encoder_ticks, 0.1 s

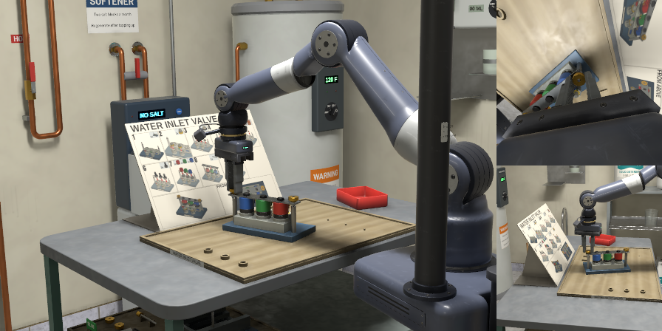R joints -24 52 55 0 73 -74, 590 238 115, 0 0 -100, 99 13 0, 24. Torso joints 544. Base. Camera -988 910 501, 90 -40 -19, -41 -91 -2
1773,2639,2676,2048,2878,1211,24,544,0,0,2048

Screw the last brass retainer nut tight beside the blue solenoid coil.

1773,2642,2671,2049,2881,1512,18,544,0,0,2048
